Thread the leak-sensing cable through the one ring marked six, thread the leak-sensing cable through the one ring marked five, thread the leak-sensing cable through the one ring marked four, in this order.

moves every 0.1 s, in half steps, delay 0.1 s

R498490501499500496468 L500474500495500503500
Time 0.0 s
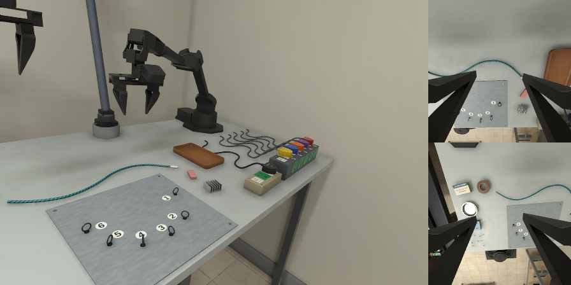C520 R405522362499600500572500570066 L449552429501600501572499569066

R505496505499498498500 L505474504
R514506510498496499500 L513474512
R527516524498490499500 L531474525
R539526538499486498500 L549460540491500504500
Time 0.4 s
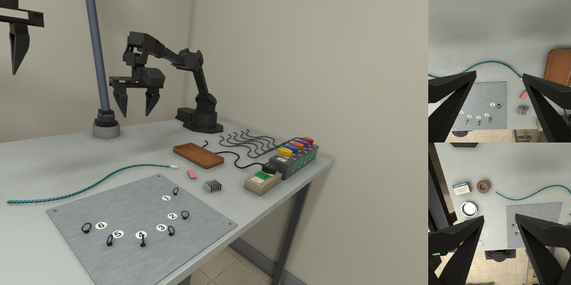C520 R406523363499600500571501570040 L450555430501600504572496569066

R553530556499478496500 L571448559
R563530573498472493500 L587446576
R575536589498466493500 L600450589
R582546601498462493500 L607454595
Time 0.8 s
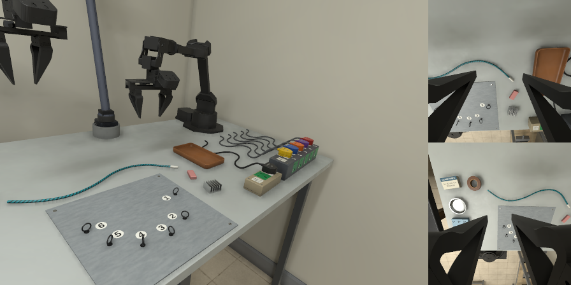C520 R414527371501600499563500578034 L460554438501600504572497569066

R589556605498460493500 L608458598
R593560606498458493500 L606462599
R596562603498458493500 L604464599
R594562602498460493500 L604466599
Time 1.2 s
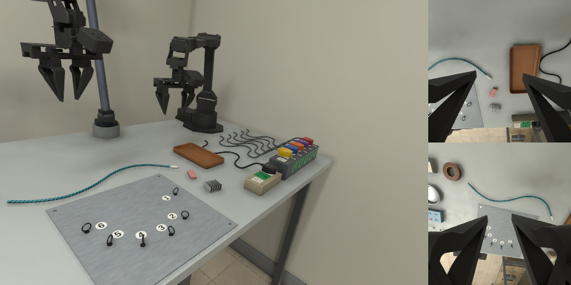C520 R426537387502600499545500589034 L476553453500600503572498569066

R592562602498460493500 L604468599
R591562601498460491500 L604470599
R591566599498460491500 L597474595
R592570598500462492500 L588478586
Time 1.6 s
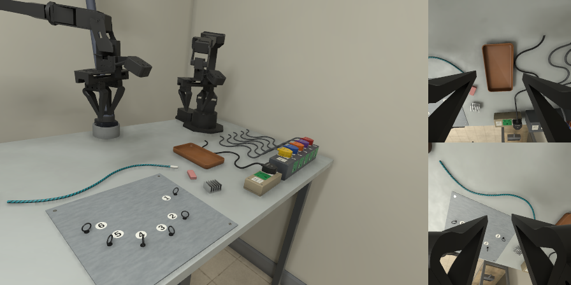C520 R440548402504600499525500597034 L492552468500600502573498569066

R590574595500464492500 L572480569
R587578590500464492500 L554482552
R582582587500466492500 L534484534
R577586583500468492500 L519484520
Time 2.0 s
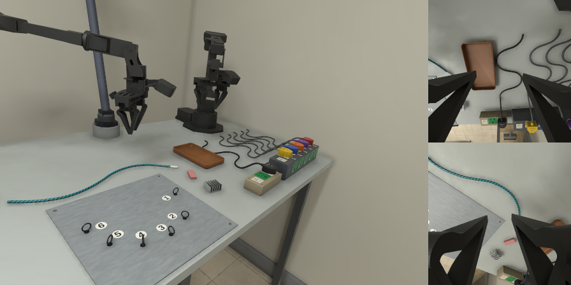C520 R453561415506600500506500600034 L503551478500600502572499569066

R568586577502472494500
R558582568502476494500
R545568554502482494500
R533546538502488494500
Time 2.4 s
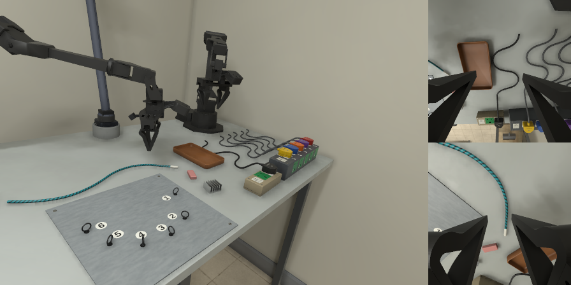C520 R462577426507600500492500600034 L504551479499600502572499569066

R524522525502492494500
hold
hold
hold
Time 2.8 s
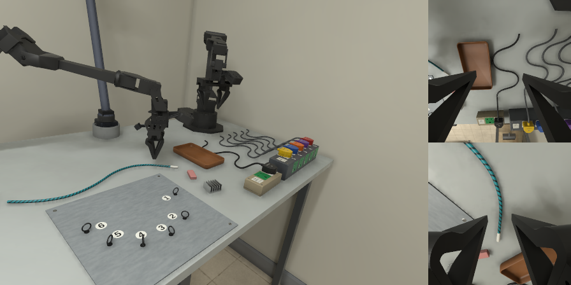C520 R464583429507600501488500599034 L504551479499600502572499569066

hold
R509498505501504496486
R508512500502510499500
R510526501503516497500
R513532499503518497500
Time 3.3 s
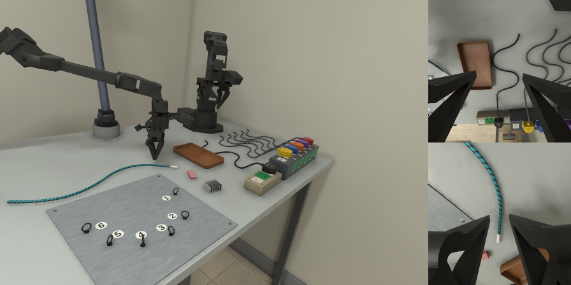C520 R465585429507600500489500599023 L504551479499600502572499569066

R511534499503516497500
R509534498503512497500
R506526500503508497500
R504516499
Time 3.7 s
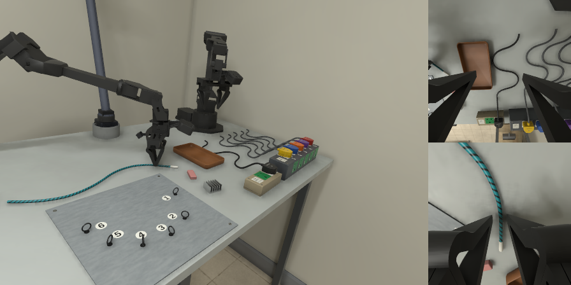C520 R466591430507600501497499600020 L504551479499600502572499569066

hold
R502514499501502498480
hold
hold
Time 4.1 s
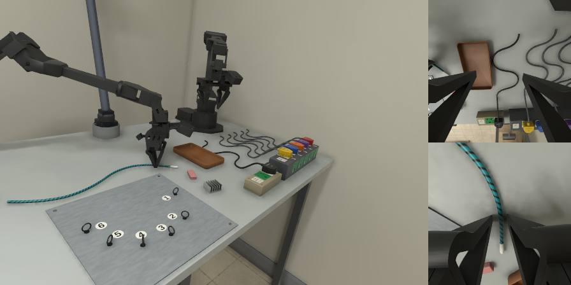C520 R466591429508600501499499600020 L504551480499600502572499569066

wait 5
R502478509503500497500
R501444504502502492500
R497418503504506493500
R489394501505508491500
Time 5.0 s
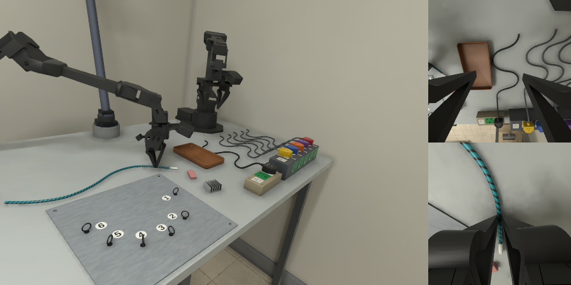C520 R466591428508600500500500600004 L504551480499600502572499569066

R485368502505512489500
R482352499508516488500
R473338499508522488500
R468328497509526488500
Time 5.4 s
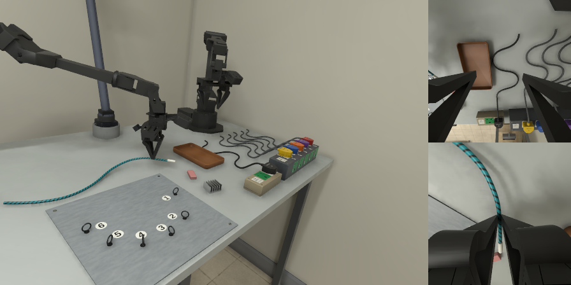C520 R463582427508600500506499600004 L504551480499600502572499569066

R462318496509528488500
R456314494510530486500
R451314491510530486500
R445314487511532484500
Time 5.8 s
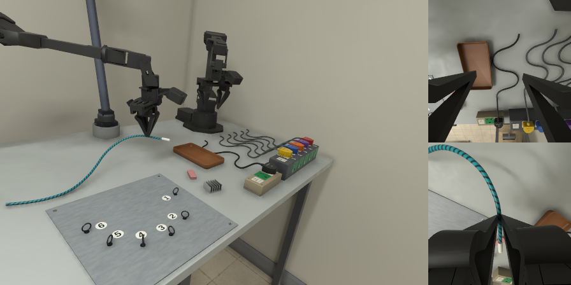C520 R458563426509600502521496598004 L504551480499600502572499569066

R442316486511532484500
R440318484511534484500
R438318483511534484500
R439316481509536482500
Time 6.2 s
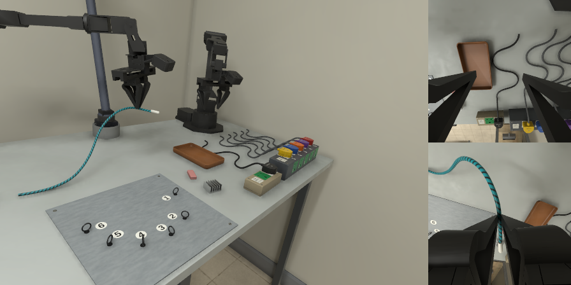C520 R450543424512599504538492592004 L504551480499600502572499569066

R435320474510536480500
R430326467508536479500
R424346452507536481500
R422370437507536483500
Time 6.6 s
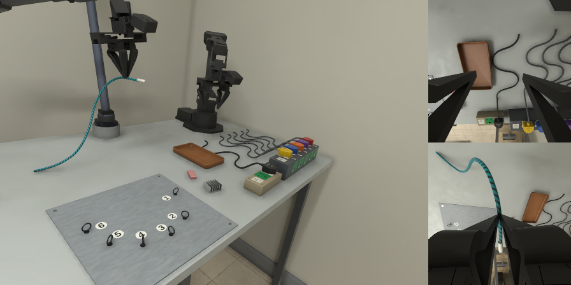C520 R442522422517598504554487583004 L504551480499600502572499569066

R429410425504534485500
R438452415503530488500
R450502410500524494500
R463538407499518498500
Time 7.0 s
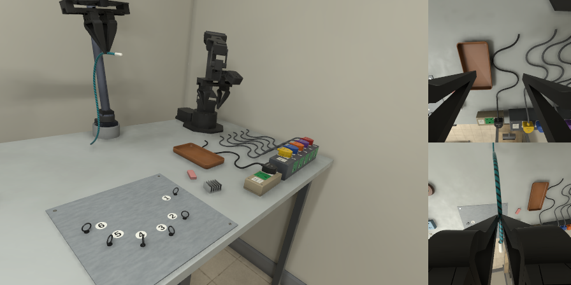C520 R432510412522598502568483572004 L504551480499600502572499569066

R475566410498512499500
R484586413496506499500
R490596416496502499500
R491602419496500499500
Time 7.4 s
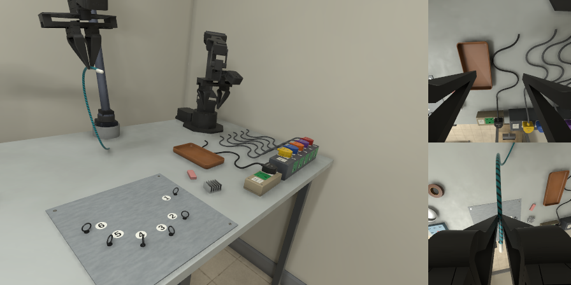C520 R429521399519598499573487567004 L504551480499600502572499569066

R492604421496498499500
R496604424496498499500
R498604425496498499500
R502610426496496499500
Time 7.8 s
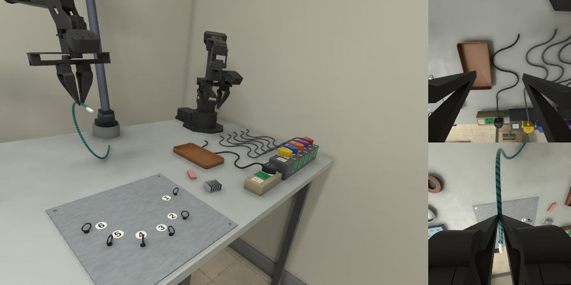C520 R429540387516599497573490568004 L504551480499600502572499569066

R507622427495496503500
R511628430495496503500
R510628432496496505500
R509626436496496505500
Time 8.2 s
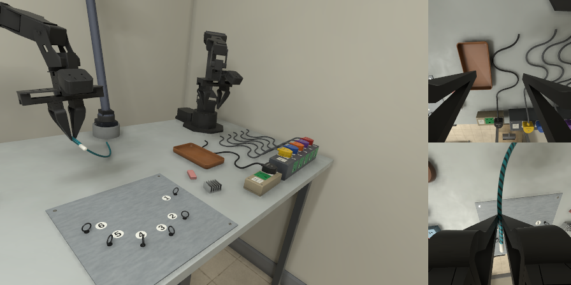C520 R429558376515599495571493570004 L504551480499600502572499569066

R510622441496496505500
R513612445497496503500
R519592453
R523568461498498499500
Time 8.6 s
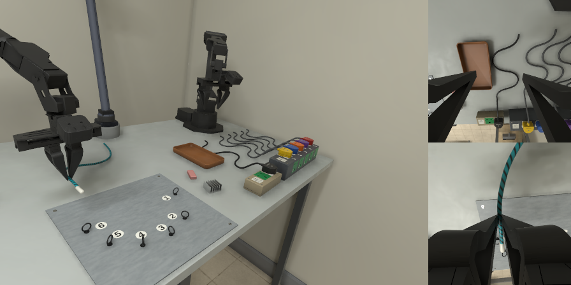C520 R431578367512599494570496572004 L504551480499600502572499569066

R520544472496498499500
R520524481
R516508486
hold
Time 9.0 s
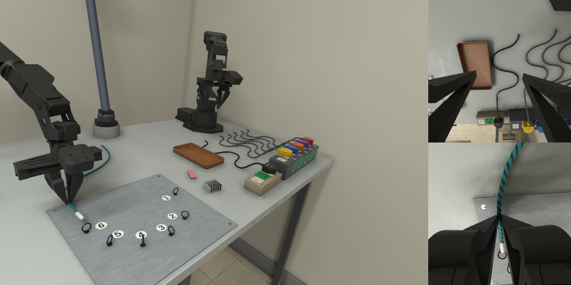C520 R433588363510599493569498572004 L504551480499600502572499569066

hold
R512490493
hold
hold
R512490493501502498500
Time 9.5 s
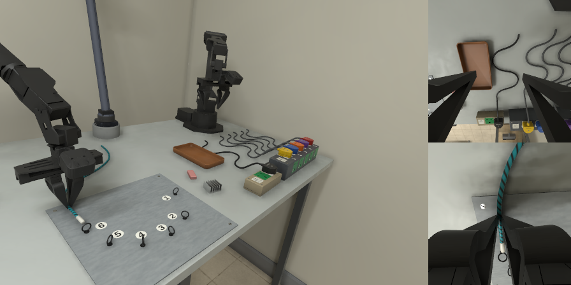C520 R433589362510599493569498572004 L504551480499600502572499569066

R513490491
R516490486502504501500
R522488481502506501500
R527488476
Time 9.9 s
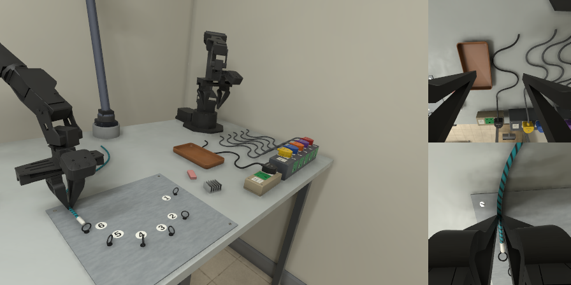C520 R434589362509599494570498572004 L504551480499600502572499569066

R532490475501502498500
R537490471499498496500
R540490467497494495500
R546490461494492492500
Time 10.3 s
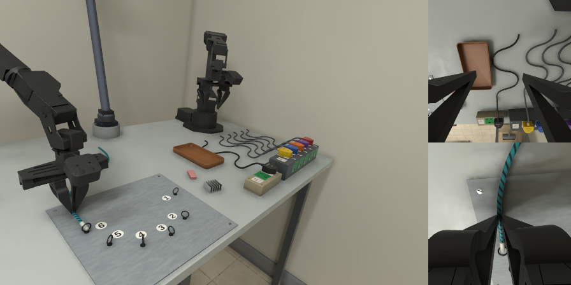C520 R438589358508599494570498571004 L504551480499600502572499569066

R551490458492492490500
R551490456493490488500
R551490456493490488500
R543488462492492490500
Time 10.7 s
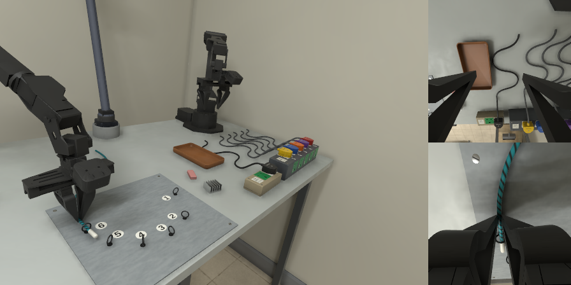C520 R444590353512599492566498575004 L504551480499600502572499569066

R535486470
R526486480496498493500
R518486486498498493529
hold
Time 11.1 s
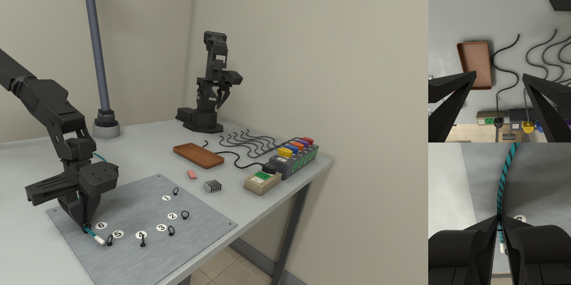C520 R448590350514599490564498576004 L504551480499600502572499569066

hold
hold
hold
hold
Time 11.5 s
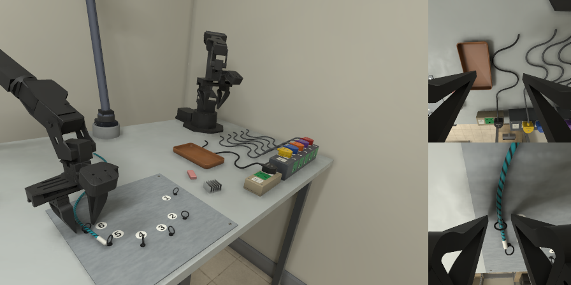C520 R448590349515598491564498577033 L504551480499600502572499569066

R510486494499500498500
R510486494500500500500
R507486496505502505500
R510488494509502511500
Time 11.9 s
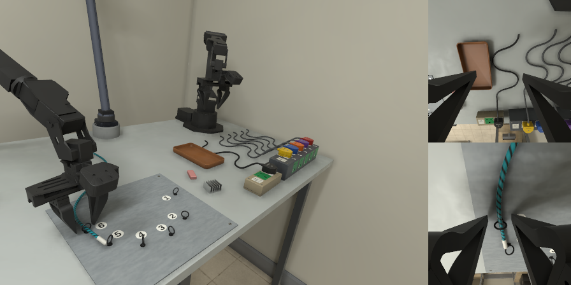C520 R448590349514599491564498577033 L504551480499600502572499569066

R515488492516504517500
R518490486521504522500
R521490485524504525500
R521490485524504527500
